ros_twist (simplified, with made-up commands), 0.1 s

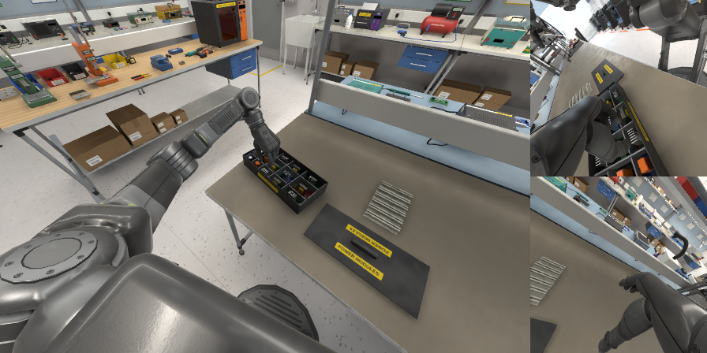R 381 -424 1173, 0 0 -100, 88 -48 0, 96, tips 15 -12 123, 21 106 124, 4 106 125, -13 107 122, -28 104 102. L 504 221 948, 1 -3 -100, 44 90 -3, 18, tips 15 -23 124, 15 -70 125, 7 -44 73, -10 -40 65, -22 -40 58. Base. Head 23 49. Camera 70 30 1423, 59 26 -76, 40 -92 -1

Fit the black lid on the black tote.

right_twist: {linear: {x: 0.000, y: 0.000, z: 0.000}, angular: {x: 0.00, y: 0.00, z: 0.00}}
right_gripper: {position: 0.096}
right_thumb: {thumb_x: 0.000, thumb_y: 0.000, thumb_z: 0.000}
right_index: {index_x: 0.000, index_y: 0.000, index_z: 0.000}
right_middle: {middle_x: 0.000, middle_y: 0.000, middle_z: 0.000}
right_ring: {ring_x: 0.000, ring_y: 0.000, ring_z: 0.000}
right_little: {little_x: 0.000, little_y: 0.000, little_z: 0.000}
left_twist: {linear: {x: 0.000, y: 0.000, z: 0.000}, angular: {x: 0.00, y: 0.00, z: 0.00}}
left_gripper: {position: 0.020}
left_thumb: {thumb_x: 0.000, thumb_y: 0.000, thumb_z: 0.000}
left_index: {index_x: 0.001, index_y: -0.021, index_z: 0.011}
left_middle: {middle_x: -0.010, middle_y: -0.007, middle_z: 0.013}
left_ring: {ring_x: 0.000, ring_y: 0.000, ring_z: 0.000}
left_little: {little_x: 0.000, little_y: 0.000, little_z: 0.000}
cmd_vel: {linear: {x: 0.000, y: 0.000}, angular: {z: 0.00}}
head: {pan: 0.00, tilt: 0.00}
